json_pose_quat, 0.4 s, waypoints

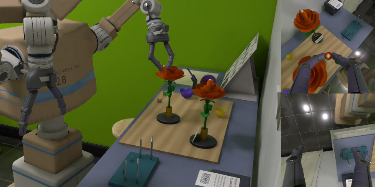R 332 -364 235, 0 0 -100, 0 100 0, 126, tips 0 -74 146, 0 74 147. L 413 178 264, 44 -30 -85, -56 -83 1, 12, tips 0 15 146, 0 -14 146. Base. Camera 963 -981 651, -45 81 -36, 87 50 4
{"right": {"position": [0.332, -0.364, 0.235], "rotation": [0.001, 0.000, -1.000, 0.000], "gripper": 0.126, "thumb": [0.000, -0.074, 0.146], "index": [0.000, 0.074, 0.147]}, "left": {"position": [0.413, 0.178, 0.264], "rotation": [0.083, 0.920, -0.279, 0.262], "gripper": 0.012, "thumb": [0.000, 0.015, 0.146], "index": [0.000, -0.014, 0.146]}, "base": [0.000, 0.000, 0.000]}

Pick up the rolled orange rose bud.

{"right": {"position": [0.331, -0.363, 0.236], "rotation": [0.000, 0.000, -1.000, 0.001]}, "left": {"position": [0.410, 0.236, 0.293], "rotation": [0.100, 0.900, -0.339, 0.254], "gripper": 0.000, "thumb": [0.000, -0.001, 0.138], "index": [0.000, 0.011, 0.134]}}
